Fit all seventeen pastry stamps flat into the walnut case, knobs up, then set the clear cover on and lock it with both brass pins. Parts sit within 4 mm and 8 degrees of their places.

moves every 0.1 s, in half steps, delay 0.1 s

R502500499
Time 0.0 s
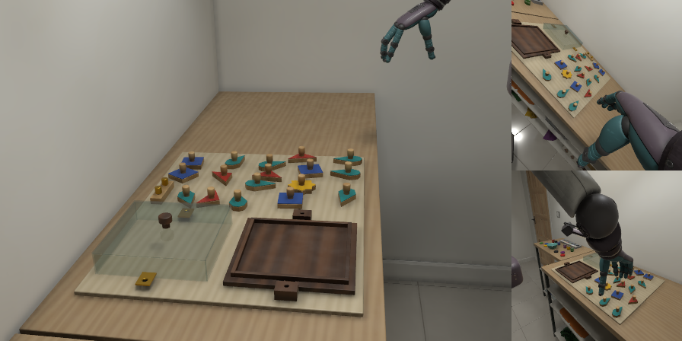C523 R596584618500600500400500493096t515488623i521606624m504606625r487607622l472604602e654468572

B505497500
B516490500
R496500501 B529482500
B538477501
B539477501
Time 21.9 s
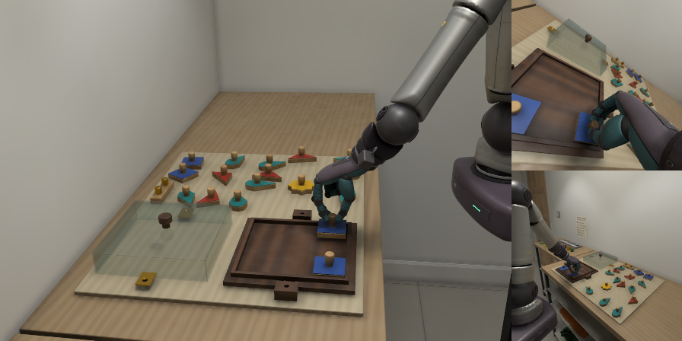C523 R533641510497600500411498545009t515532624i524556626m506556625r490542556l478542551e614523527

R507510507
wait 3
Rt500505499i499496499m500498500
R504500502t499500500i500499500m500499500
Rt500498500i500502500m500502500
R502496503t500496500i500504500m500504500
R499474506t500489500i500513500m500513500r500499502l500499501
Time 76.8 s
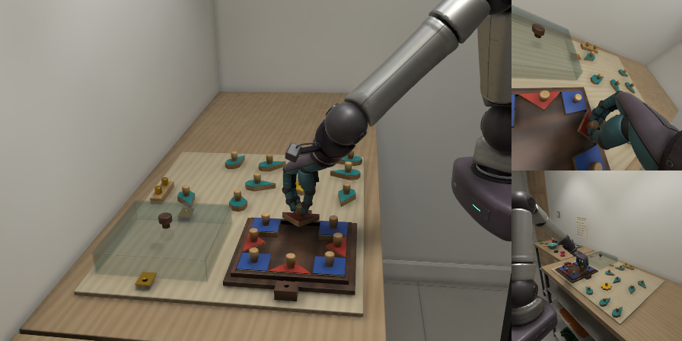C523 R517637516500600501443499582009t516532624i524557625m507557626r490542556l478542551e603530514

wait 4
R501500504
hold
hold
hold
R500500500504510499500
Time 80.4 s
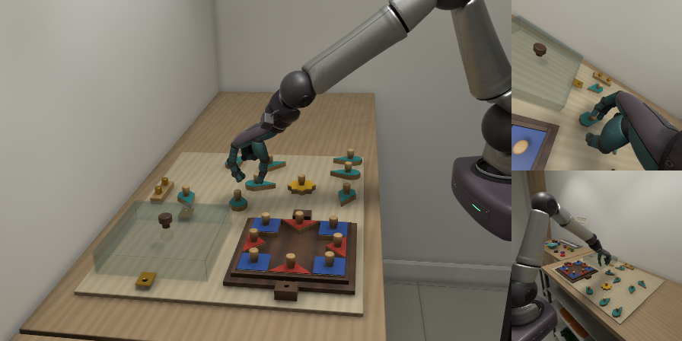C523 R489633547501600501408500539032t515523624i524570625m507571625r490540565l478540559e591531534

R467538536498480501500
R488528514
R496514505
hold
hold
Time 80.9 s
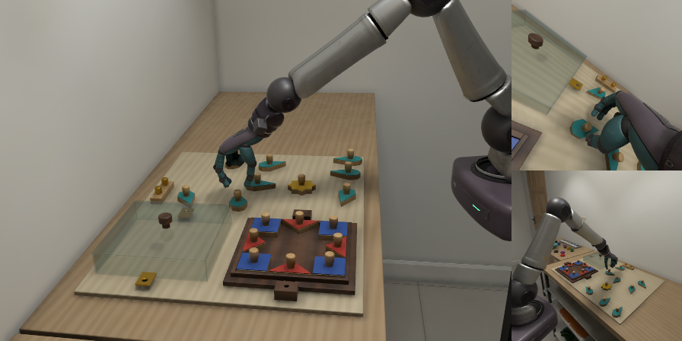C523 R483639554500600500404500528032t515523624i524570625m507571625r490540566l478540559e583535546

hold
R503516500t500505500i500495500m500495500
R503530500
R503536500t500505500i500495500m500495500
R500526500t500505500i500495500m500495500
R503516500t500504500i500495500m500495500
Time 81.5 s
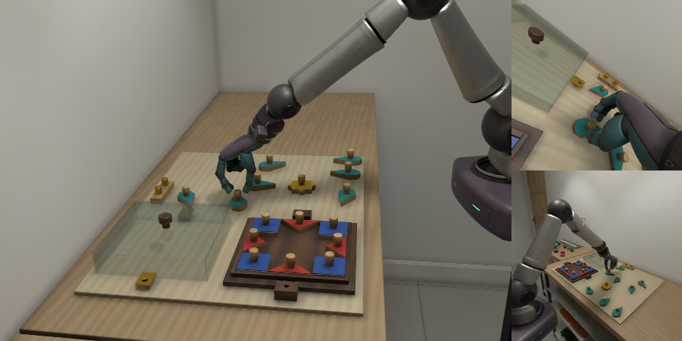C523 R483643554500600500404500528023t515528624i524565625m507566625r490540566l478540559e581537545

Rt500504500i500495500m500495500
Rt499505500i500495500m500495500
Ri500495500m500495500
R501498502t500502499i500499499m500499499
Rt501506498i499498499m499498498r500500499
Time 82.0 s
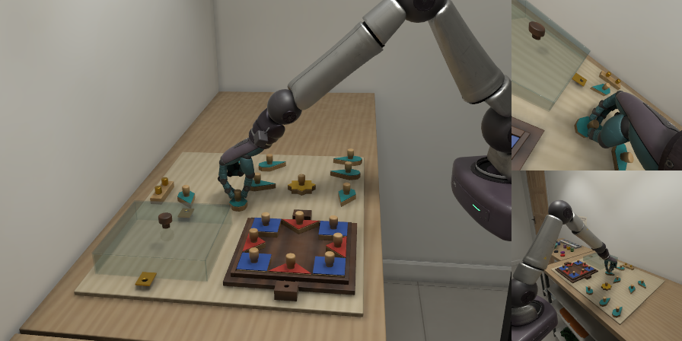C523 R483645554500600500404500528012t515532625i524559626m507559626r490540566l478540559e580538544

Rt501511496i499496498m499496497r500500497l500500498
R503494500t501512496i499494498m500495498l501500497
R503472498m500495498r500500497
R507444490t501510497r500500497l501501498
R525420463500496500500m500494498r500500497l501500498
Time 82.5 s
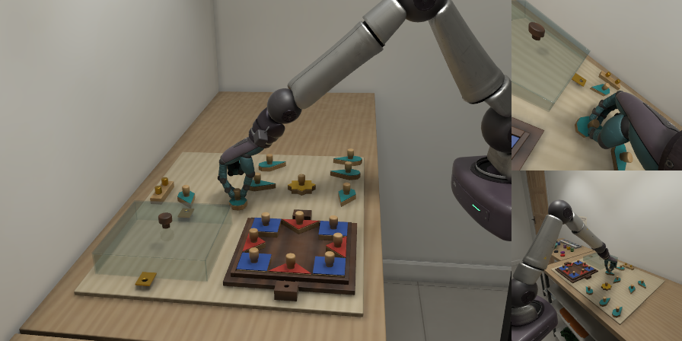C523 R484644554500600500404500528010t516534624i524559625m506559625r490540563l479540557e581537544

R548412429500492500500r500500497l500500498
R569430397500490500500e581456469
R581454379500490500500r500501497l500500498e577462460
R586480370500490500500e569472456
R586496370502490499500t500510497r500501498l500501498e558478454
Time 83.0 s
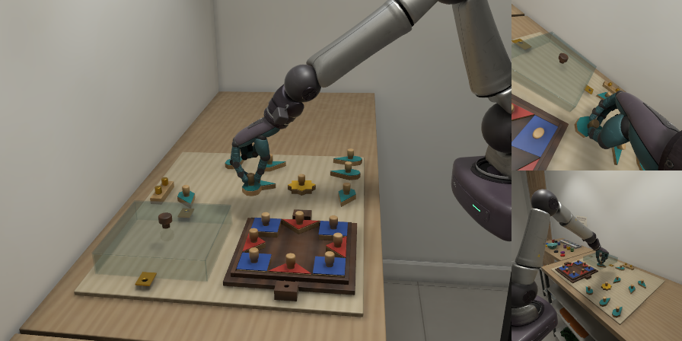C523 R494628537500600500403500523010t516534624i524559625m507559625r490540559l479540554e596528539

R579520380502490499500
R568538400500490500500
R545552436r500501499l500501499
R524552468
R509536491
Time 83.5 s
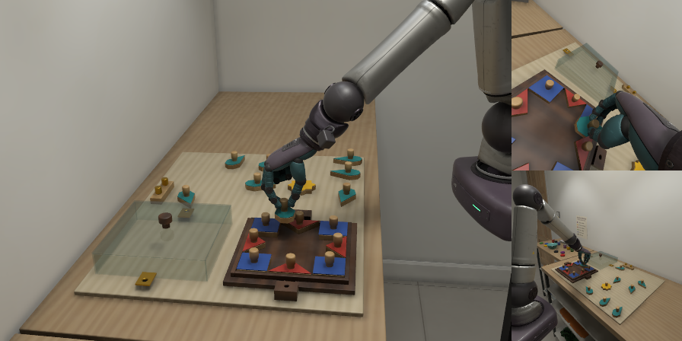C523 R510633512500600501401499516010t516534624i524559625m507559625r490541557l478541552e604526529

Rr499502499
hold
hold
hold
R501500502500492503500
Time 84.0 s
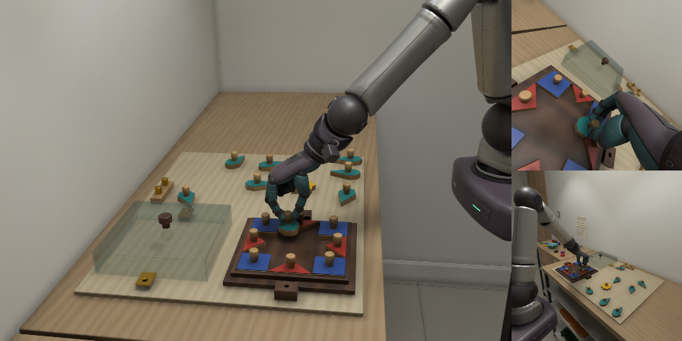C523 R510638510500600501401500516010t516534624i524559625m507559625r490543556l478542551e602527526

R504502502499488506500
R504504502501488504500
R504504502
R501510502
R502514503
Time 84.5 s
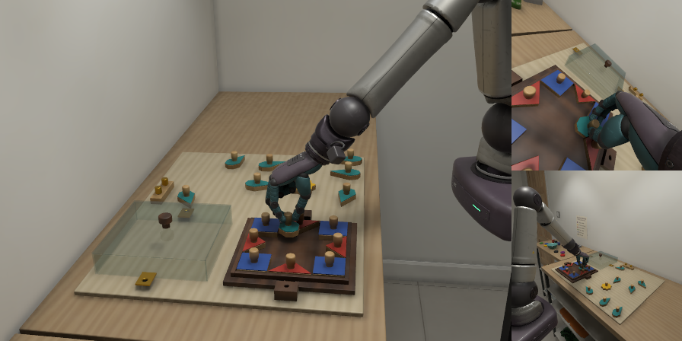C523 R511639510497600501400497509010t516534624i524559625m507559625r490543556l478542551e602527526

R500518507498498501500
R499516513498496501500
R499512513
R500506510
hold
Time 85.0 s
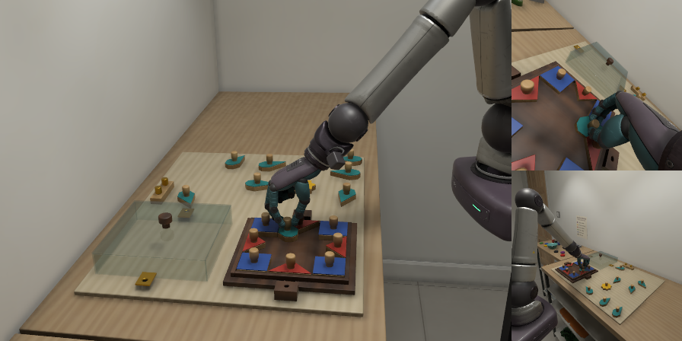C523 R510642512497600501400497507010t516534624i524559625m507559625r490543556l478542551e600528524

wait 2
Rt500507498i499495498m499496498
R502500503t500502499i500499499m500499499
Rt500499500i500501500m500501500
R502494503t500497500i500504500m501504500
R502474503t500495500i500505500m500505500
R496450508t500490500i500511500m500511500r500498504l501498503
R468436530500502500500t500493500i500508500l500499503
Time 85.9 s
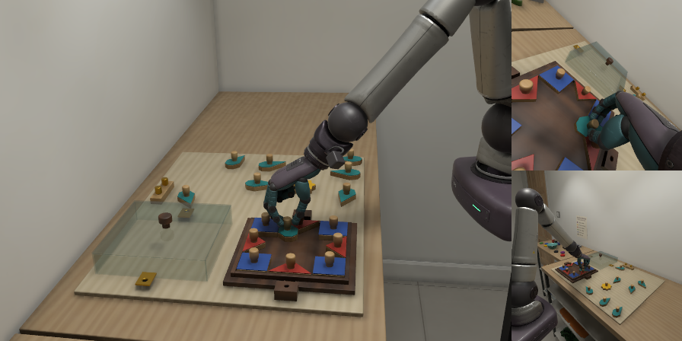C523 R510641512497600501400497507017t516530624i524562625m507562625r490543556l478542551e601528525

R436438558500504500500m500505500r500498507l501498505
R406456582500506500500r500500504l500499503
R394474593499506498500r500500504
R389488599499508498500l500500502
R387494600499508498500r500500502
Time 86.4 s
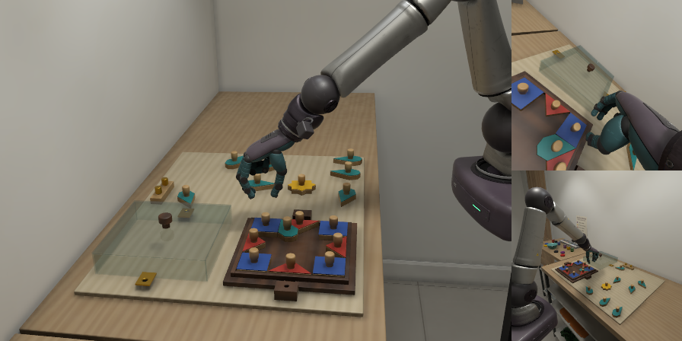C523 R495630525498600501401498510032t515523624i524570625m507570625r490541563l478539556e596528538

R387498600500508500500r500500502l501500502
R389500599500508500500
R389502599500508500500r500499501l501500501
R390508598500508500500
R401520588500508500500l500500501
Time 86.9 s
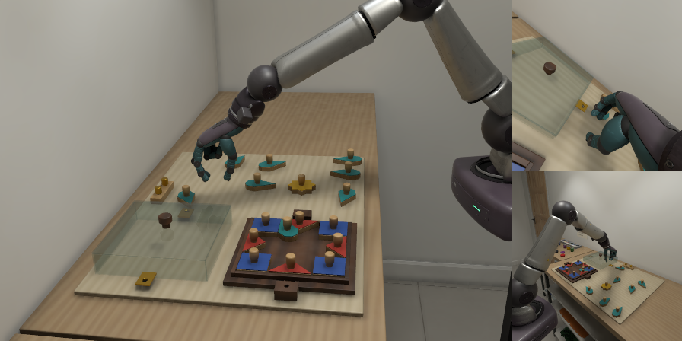C523 R470630547500600500401500517032t515523624i524570625m507570625r490541566l479539559e578540551

R416532575500506500500
R441538552
R466538532
R488526514
R496512505
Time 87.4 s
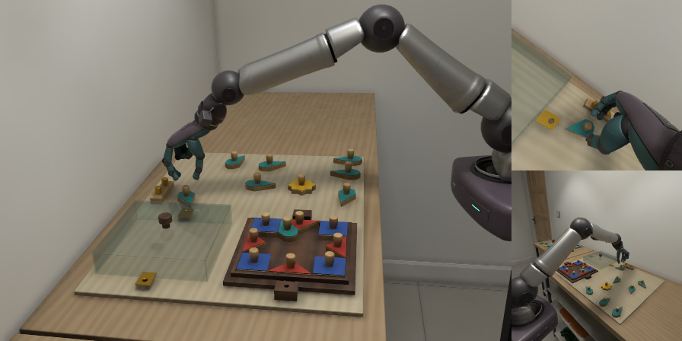C523 R453637562501600500402501520032t515523624i524570625m507570625r490540566l478539560e564556559

R501502502500502500500
hold
hold
R502514499t500504500i499496500m500496500e495510506
R502528499
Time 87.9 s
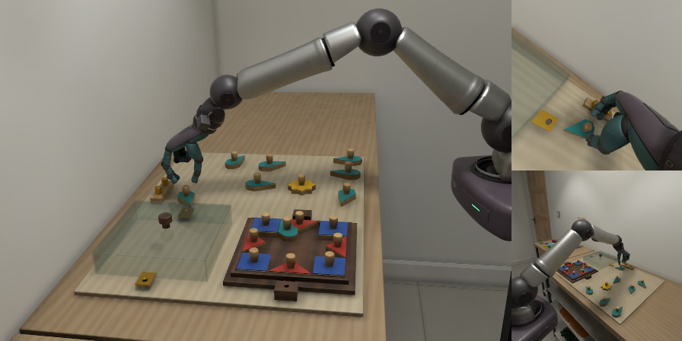C523 R452639563501600500402501521032t515523624i524570625m507570625r490540566l478539560e563557559

R503536500m500496500
R503528500t499503500i500496500m500496500
R503516500t499503500m500496500
Ri500497500m500496500
R503500500t500503500i500496500m500496500
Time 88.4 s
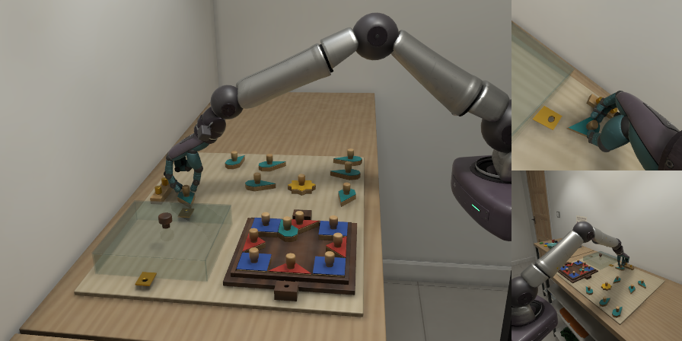C523 R452645563501600500402501521022t515528624i523565625m507565625r490540566l478539560e562559559

Rt500503500m500496500
Rt500503500i500496500m500495500
Rt500503500i500496500m500495500
Rt500499500i500496500m499500500
R502494499t500502500i500500499m500499500
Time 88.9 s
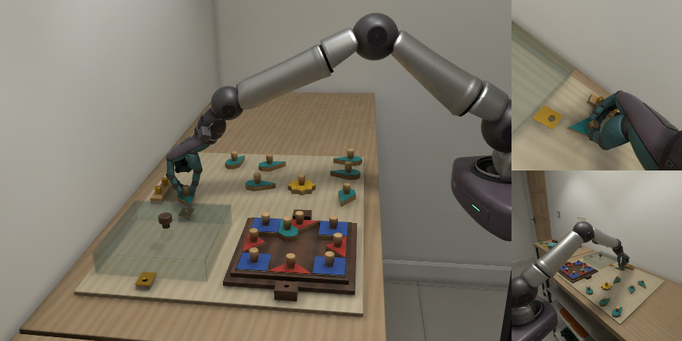C523 R452645563501600500402501521012t515531624i524559625m507558625r490540566l478539560e562559559

R503474498t501507498i499499499m500497498r500500499l501500499
R509450491t501510497i499498499m500496498r500500497l501500497
R530426469t501508497
R551418441500502500500t500507498i500496499r500500497l501500497
R575432412m500496499r500500497l501500498
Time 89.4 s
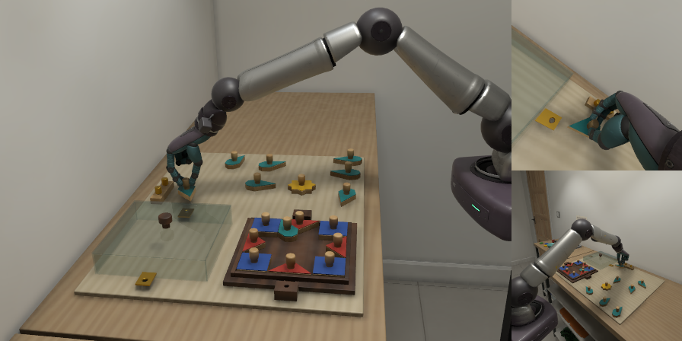C523 R454638561500600500402500521010t515533624i523560625m506558625r490540564l479539557e565555558

R588454396500504500500l500500498
R595476388500504500500t501508498i499496499m500495498r500500497l500500498
R595488385500504500500l500500498
R598494386500504500500t501509498i499495499r500501497l500501498
R598498386500504500500t500510498m499495498l500501498
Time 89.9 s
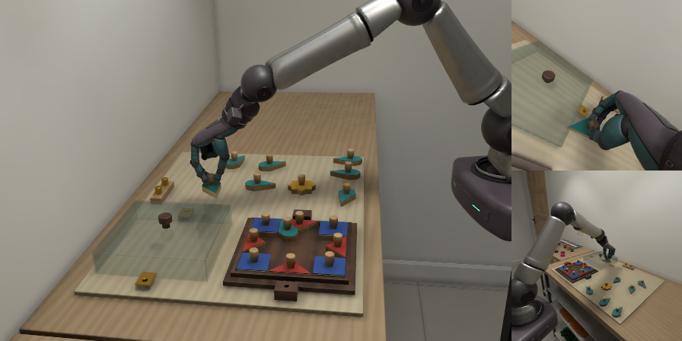C523 R472628538500600500403500524010t515533624i524559625m507557625r490540560l479540554e579538543

R598498386499504498500t500510497i499495498r500501498e561466441
R598498386499504498500r500501498l500501499e559472448
R598498386499504498500t501510497l500501499e557478452
R598500386502504499500r500501499e555482453
R598504386502504499500
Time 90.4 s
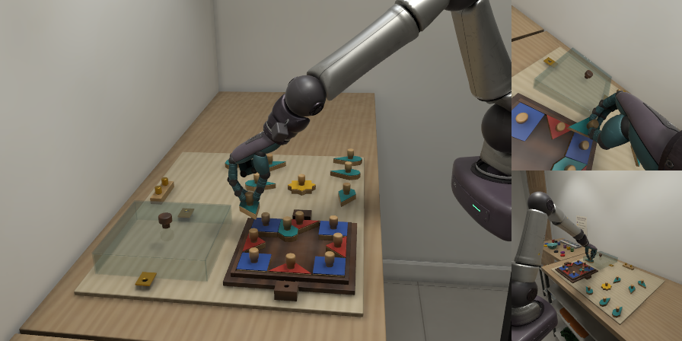C523 R491628514500600500404500526010t515533624i524559625m506557625r490541557l478541552e594530529

R595510388500504500500
R586522400500504500500r499502499
R573534416
R549544445499502498500
R528546470
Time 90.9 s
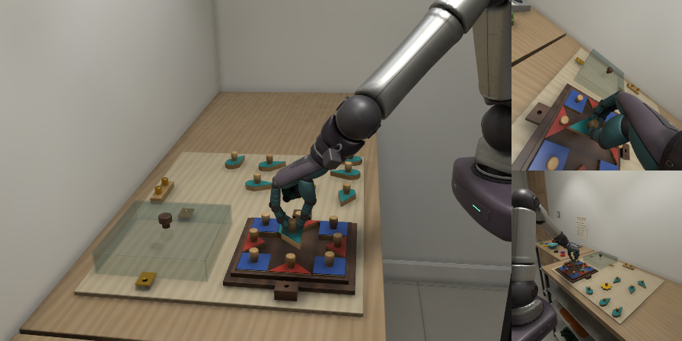C523 R513632487500600501405499530009t515533624i524559625m506557625r490543556l478542551e602529519

R511530492
R504514499
hold
hold
hold
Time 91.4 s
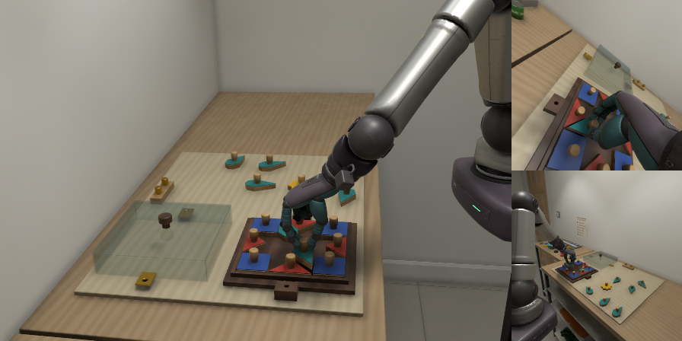C523 R516638483500600500405500530009t515533624i524559625m506557625r490543556l478542551e601530515

R502498503502500503500
R504500502505498507500
R504502502505498507500
R503504500
R501508502
R501514502
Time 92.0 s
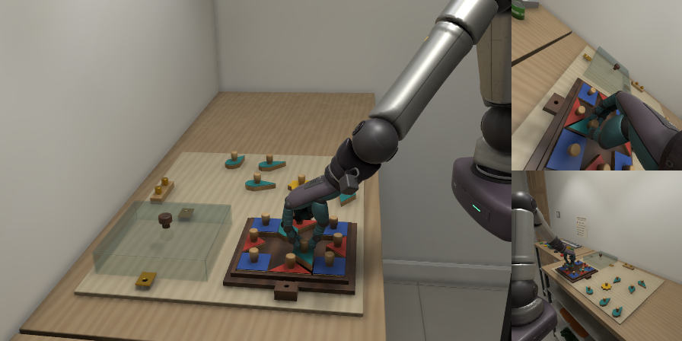C523 R516639483497600503404497529009t515533624i524559625m506557625r490543556l478542551e602531514

R503516498
R504516495
R503512493
hold
R502502499500500500500
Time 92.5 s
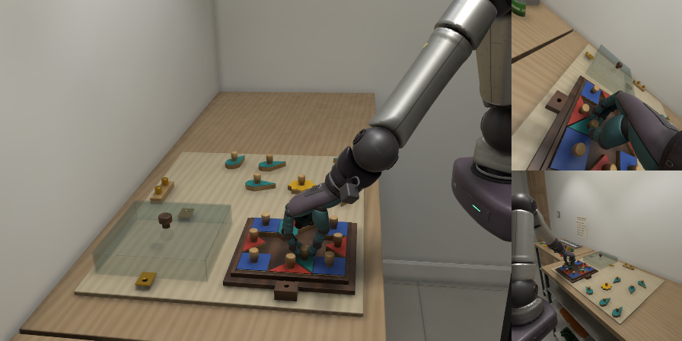C523 R516642482497600503404496529009t515533624i524559625m506557625r490543556l478542551e601532511

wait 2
R503500500t500505499i499497499m500498499
Rt501500500i500500501m500499500
R503498500t500498500i500502500m500502500
R501494502t500496500i500504500m500504500
R500474507t500490500i500510499m500513500r500499502l500499501
R500452520m500513500r501496503l500500503
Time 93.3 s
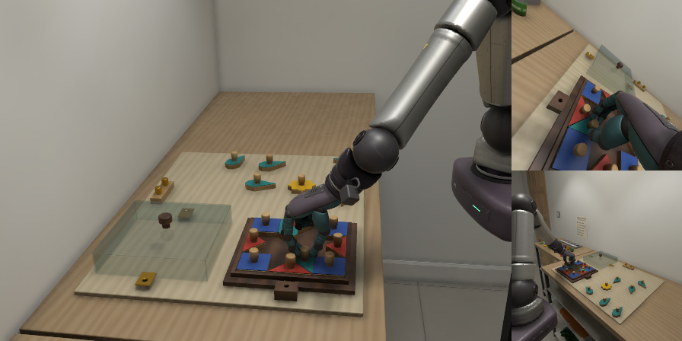C523 R516642482497600503404496529013t515531624i524561625m506558625r490543556l478542551e601532511

R496442560t500495500i500506500m500508500r500499505l500499503
R491448605500498500500r500499504l501498505
R485464638499498498500r500500506l501498504
R483478652l500500503
R485488655499498498500r500500504l500500502
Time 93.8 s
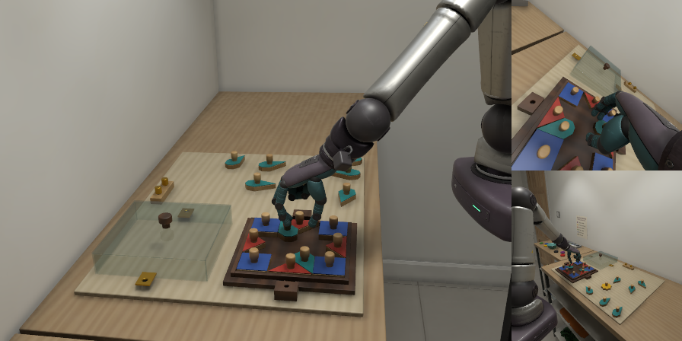C523 R515632497497600503404497528032t515523624i524570625m506571625r490540562l478539557e606527522

R485494655
R485496658500496500500l501500501
R485498658l501500501
R485498658500498500500
R484498656499498498500
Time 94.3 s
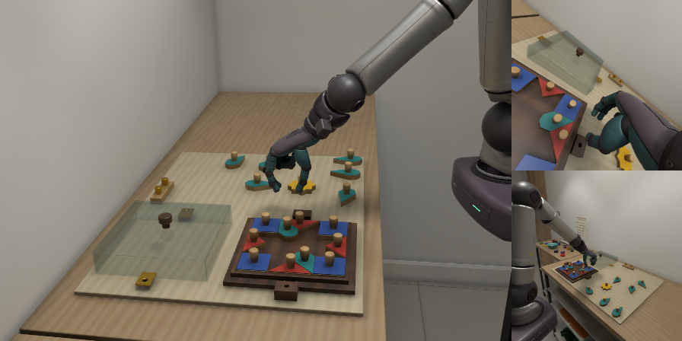C523 R511631532499600502404498526032t515523624i524570625m506571625r490540566l479539559e608524535

R484498656
R483498659500496500500
R486498660e491514607
R486500660500496500500e492520616
R486500660
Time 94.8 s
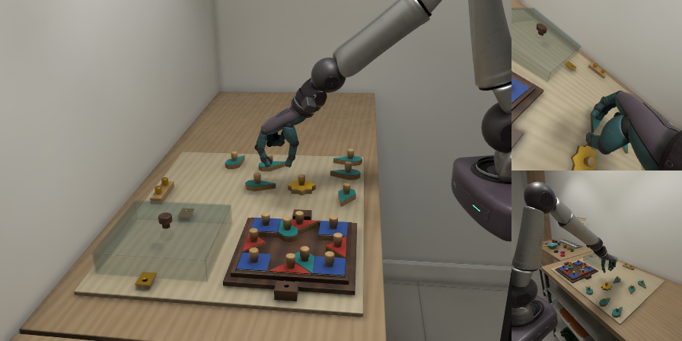C523 R508631567500600501403499524032t515523624i524570625m506571625r490540566l479539559e605525553

R485504658497498500500
R488516646
R490526627
R493536591500498500500
R495538555
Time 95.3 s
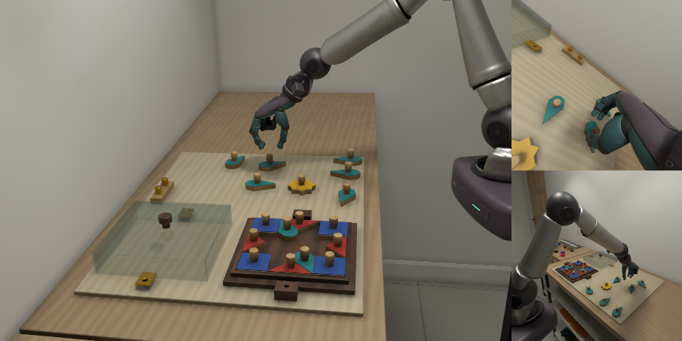C523 R504634600500600499403500523032t515523624i524570625m506571625r490540566l479539559e604533578

R500526524
R503512508
hold
hold
hold
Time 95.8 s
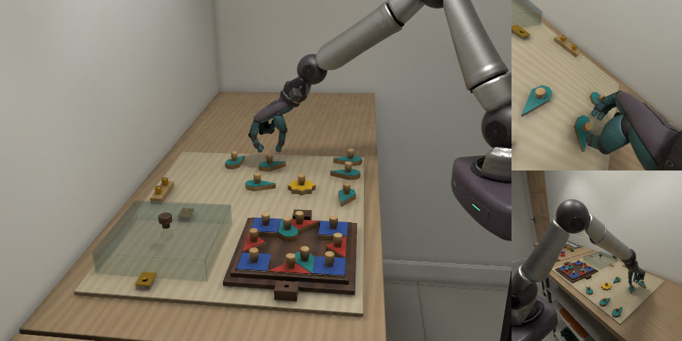C523 R504639608500600500402500522032t515523624i524570625m506571625r490540566l479539559e602537585

hold
hold
hold
R500498497
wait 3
R503512498t500504500i500496500m500495500
R503528498
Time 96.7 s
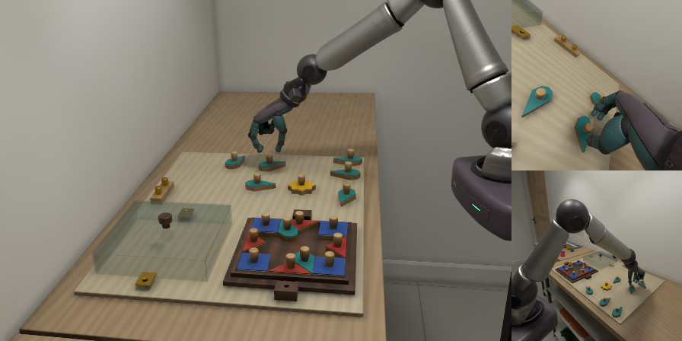C523 R504639607500600500402500522032t515523624i524570625m506571625r490540566l479539559e602537584

R503534498t500504500i500496500m500495500
R502528499t500504500i500496500m500495500
R503516500i500496500m500495500
Rt500504500i500496500m500495500
Rt500504500i500495500m500495500
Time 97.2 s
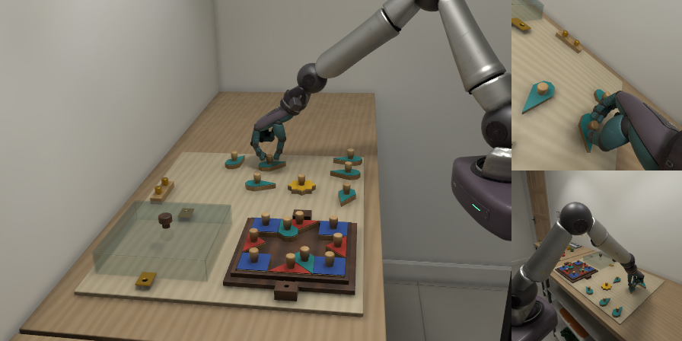C523 R504645607500600500402500522019t515529624i524564625m506562625r490540566l479539559e599539586

R502498499t500504500i500495500m500495500
Rt500504500i500495500m500495500
Rt500499500i500495500m500500499
Rt500504499i499499500m500498499
R502494499t500509497i499498498m500496498r500500498l500500498
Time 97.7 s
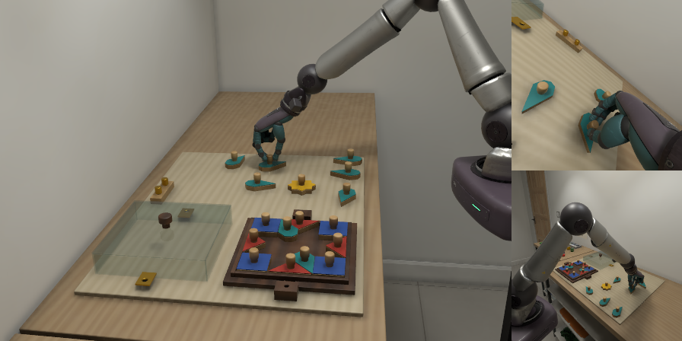C523 R504645607500600500402500522012t515531625i524558626m506558626r490540566l479539559e599539586

R503476498r500500497
R503450490t501509498i499496499r500500497l501500497
R509424464m500495498r500500497
R516412432r500500497l501501498
R525422397r500500497l500500498
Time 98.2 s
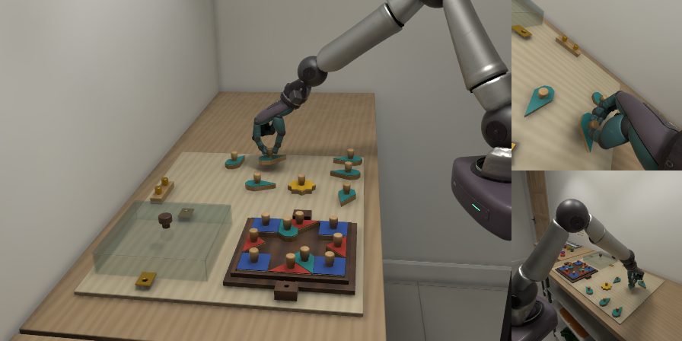C523 R504638605500600500402500522010t516533624i524558626m506558625r490540563l479539556e602536583

R531444375500502500500
R533468361r500500497l500500498
R535484357t500509497l500501498
R536492354t500510497i499495498r500501497l500501498
R535496357500502500500t500511497m500495498
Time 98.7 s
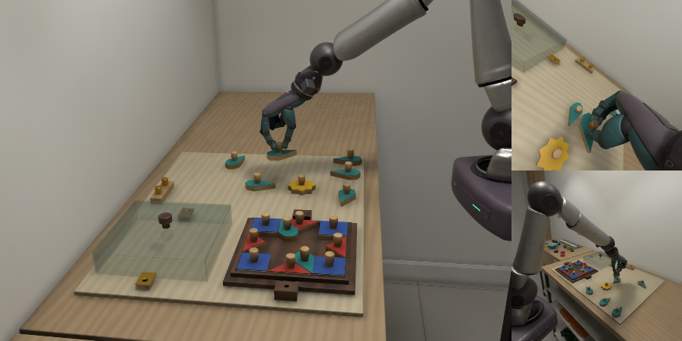C523 R510626578500600500403500523010t516533624i523558626m506557625r490540559l479540553e610525561

R535498357t501512497m500494498l500501499
R534498355r499501499l500501499
R536498354m499494497e525494455
R536500354i499494498r500502499
R534500355498502501500
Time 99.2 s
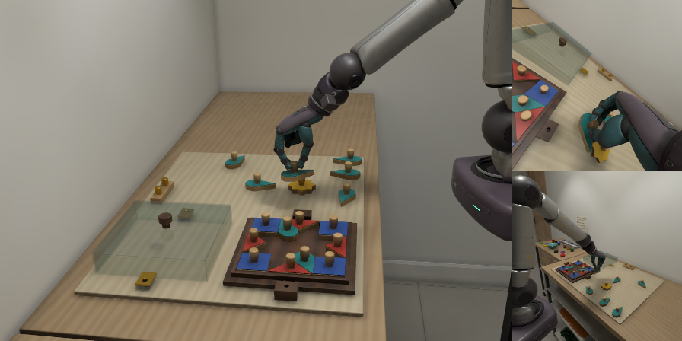C523 R517626545500600501403500524010t516533624i523558626m506558626r490542556l478541551e616521545

R534500355
R534502355
R533508361497502500500
R529528379
R523548408
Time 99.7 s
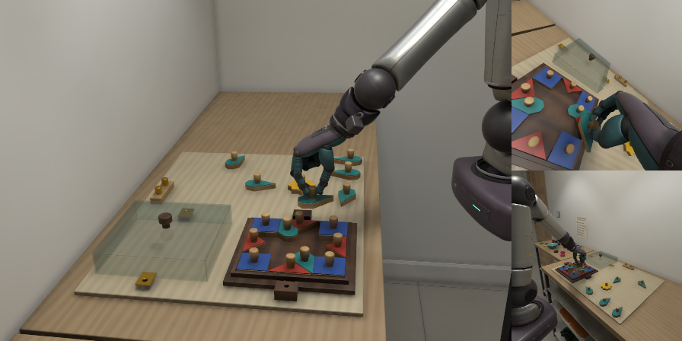C523 R524627512499600500403499525009t515533624i524558626m506557625r490543556l478542551e616522538

R515558445
R508554477t500509497i499495498m500495498
R505534497t500507498i499496499m500496499
hold
Rt500508498
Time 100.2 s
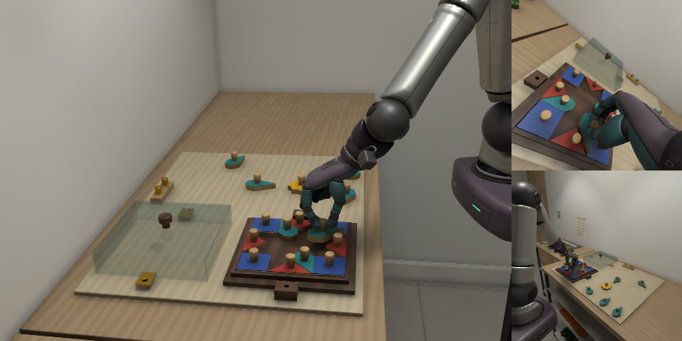C523 R527637499500600500403500525010t515533624i523558625m506557626r490543556l478542551e607524532

Rm500496498
hold
hold
hold
R501498504
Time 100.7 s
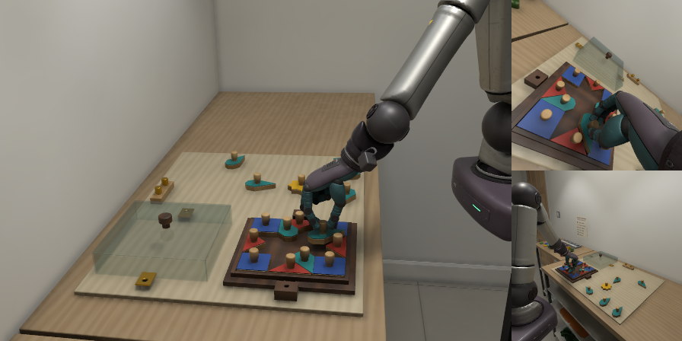C523 R527638499500600499403500525010t515533625i523558626m506557626r490543556l478542551e607524532

hold
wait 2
R502500503503502500500
R502502503504502502500
hold
R501504502
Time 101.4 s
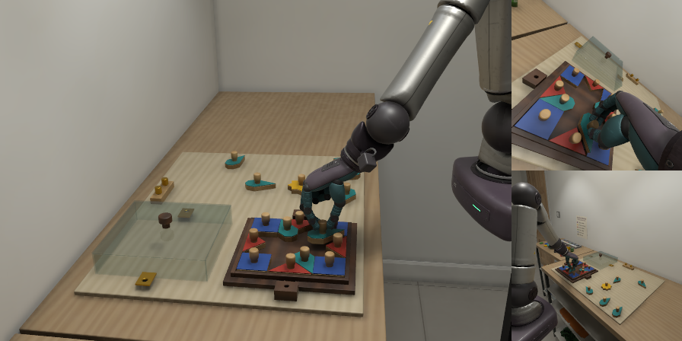C523 R527638500499600501403499526010t515533625i523558626m506557626r490543556l478542551e607525531

R501508502501500502500
R502514503
R507518503
R510516503
R510512503
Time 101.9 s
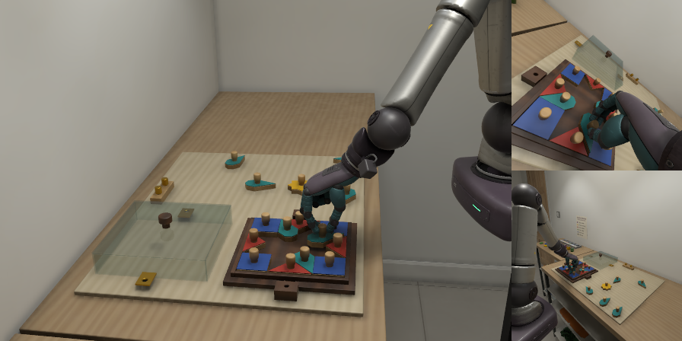C523 R527640500498600502403498526010t515533625i523558626m506557626r490543556l478542551e605525530

R508506504
hold
Rt500509497i500495498
Rt500510497m500495498
Rt500511497i499494498
Rm500494498
Rt500508497i499496498m500496498
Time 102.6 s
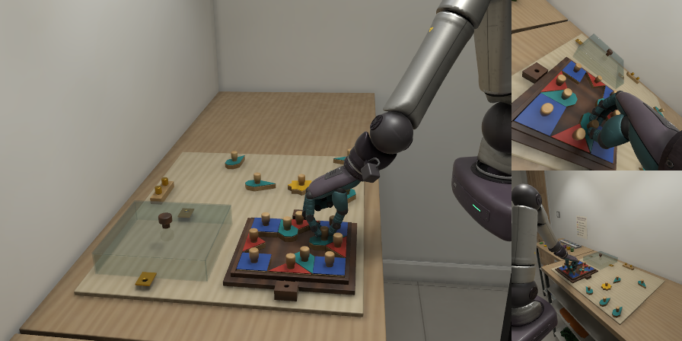C523 R528642500498600502403498526009t515533624i524558625m506557626r490543556l478542551e605525529

Rt500503499i500498499m500499499
Rt500499500i500501500m500501500
R501498502t500497500i500503500m500503500
R502494503t500495500i500505500m500505500
R503472508t500489500i500512500m500514500r500498504l500500503
R507450520t500493500i500509500m500511500r500499504l500499503
R516442560500496500500m500506500r500498507l501498506
R528448605499492498500
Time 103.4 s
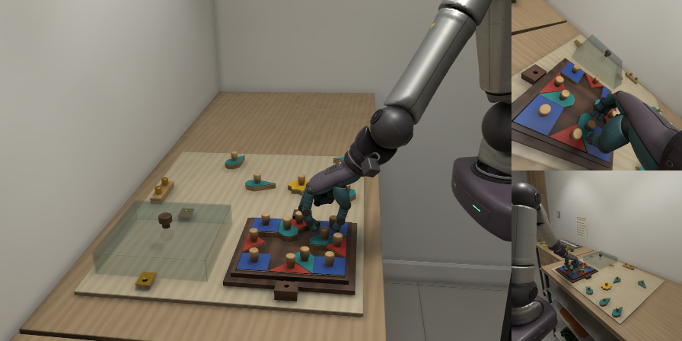C523 R528638501498600502403498526031t515524624i524569625m506570626r490542559l478541553e608524531

R537464638499490498500r500499505l500500503
R541478647498490501500i499500500r500500502l500500502
R538490633500490500500r500500502
R532496614500492500500
R528498601500492500500l500500501
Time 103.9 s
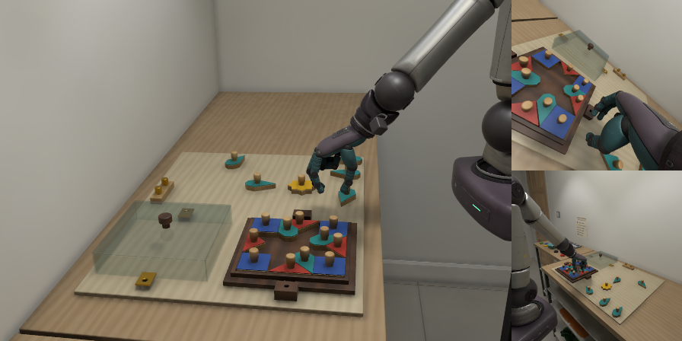C523 R536631528499600501402498519032t515523624i524570625m506571625r490540565l478540559e628520541

R524500589500494500500
R522500580502494499500
R518498570502494499500
R517498569502494499500
R517500569500494500500
